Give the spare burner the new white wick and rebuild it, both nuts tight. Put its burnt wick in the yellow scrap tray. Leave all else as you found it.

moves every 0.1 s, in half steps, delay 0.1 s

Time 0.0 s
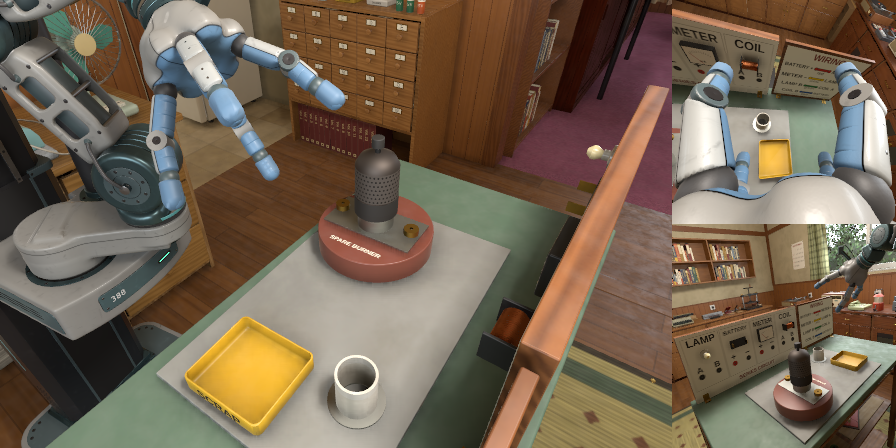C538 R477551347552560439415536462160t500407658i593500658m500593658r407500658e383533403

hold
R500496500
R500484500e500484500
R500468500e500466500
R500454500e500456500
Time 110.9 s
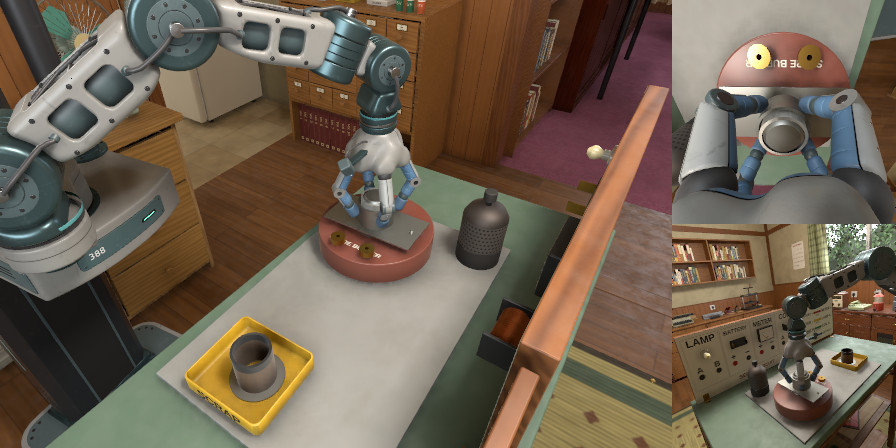C538 R515619412500600501481499598062t500459657i540500657m500540657r459500657e452530385

Ri479501492m498479492r523501492
Ri479501493m498479492r523501492
Ri479501493m498479492r523501492
Rt500509498i484501495m499484495r517501495
Rt500503500i495500499m500494499r506500499
R500500500t500499500i501500500m500501500r499500500
Rt500497500i503500500m500503500r497500500
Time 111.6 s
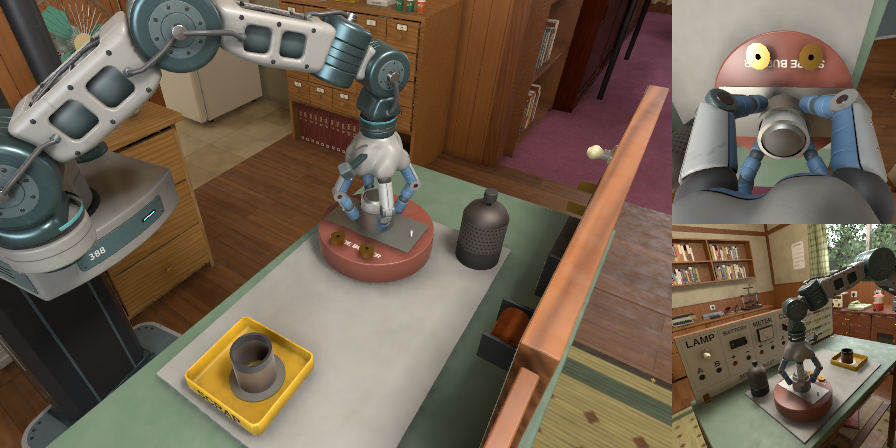C538 R515620412500600501481499598064t500458657i541500657m500541657r457500657e452530385

R500498500t500495500i505500500m500505500r495500500
R500484500t500489500i511500500m500511500r490500500
R499464498t500492500m500509500r492500500
R497438499500504500500
R495424498500514500500t500506500i494500500m500494500r507500500e483476493
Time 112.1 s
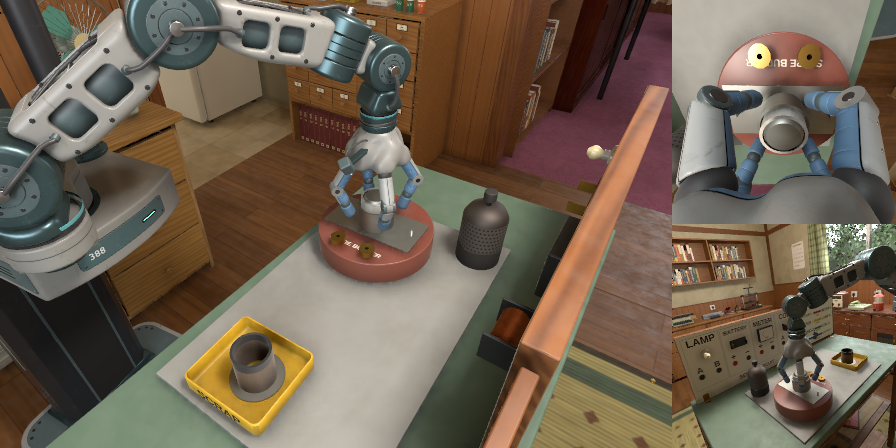C538 R515616412500600501481499598083t500448657i550500657m500550657r449500657e452528384

R484438490500544500500t500512500i489500500m500489500r512500500
R472466480501576502500t500511500i489500500m500489500r512500500
R465488475501596502500t500511500i489500500m500489500r512500500
R464502473501606502500t500511500i489500500m500489500r512500500
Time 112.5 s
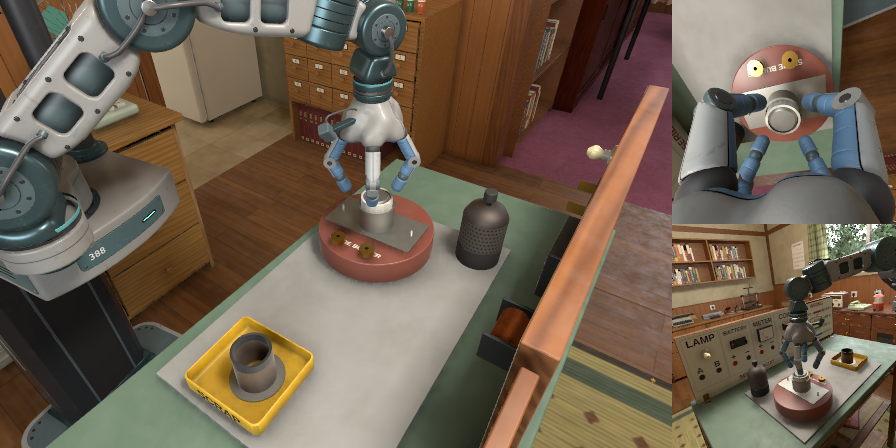C538 R512604409501600501513499599066t500458657i543500657m500543657r458500657e446523382

R462506474501608502500t500507501i493500501m500493501r503500500
R462506474501608502500t500503499i494500499m500494499r507500498e470490481
R462508474499608503500t500503500i497500500m500496500r504500500e469494482
R465512475501602502500t500505499i494500498m500494498r507500498
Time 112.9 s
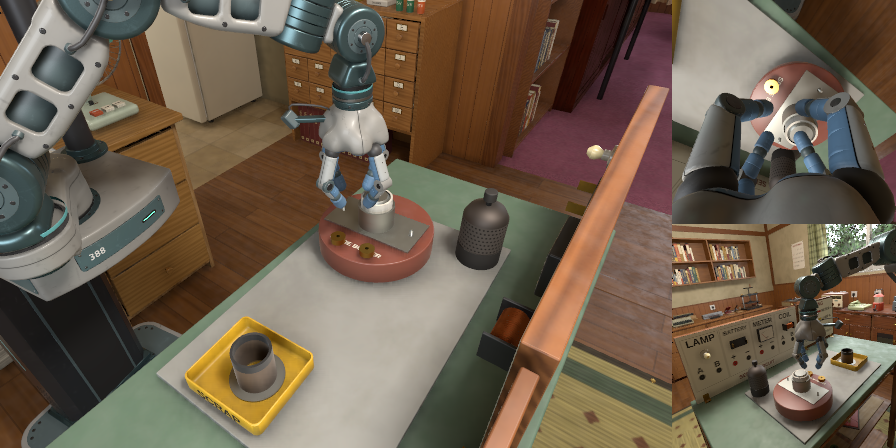C538 R504605404501600501580499560046t500468657i533500657m500533657r467500657e439519378

R472534480500578500500t500510497i487500495m500487495r513500495
R482554487500552500500t500502499i497500499m500497499r503500499
R492554493500528500500t500505498i492500497m500492497r508500497
R496540497t500495502i506500503m500506503r493500503
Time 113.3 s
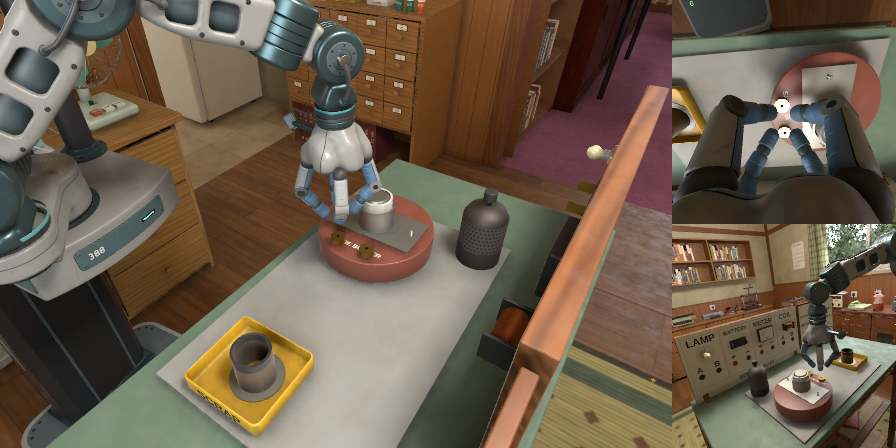C538 R498612400501600500600499505029t500475655i524500654m500524654r477500654e436518376

R500520500500502500500
Rr493500503
hold
hold
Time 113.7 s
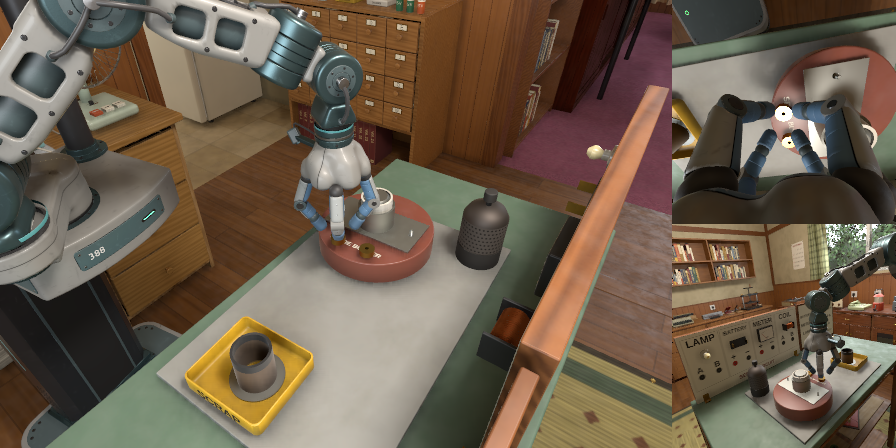C538 R497617399500600500600500500039t500471657i529500657m500528657r472500657e437520376

hold
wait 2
Re515468508
Re521458512
Re519464515
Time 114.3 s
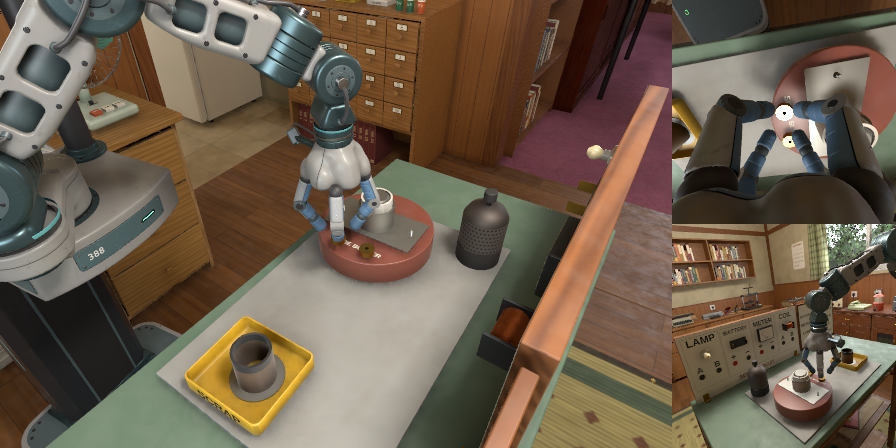C538 R497617399501600500600499500040t500470657i529500657m500529657r471500657e438518376

Re513474513
Re512478514
Re511478517
Re512480519
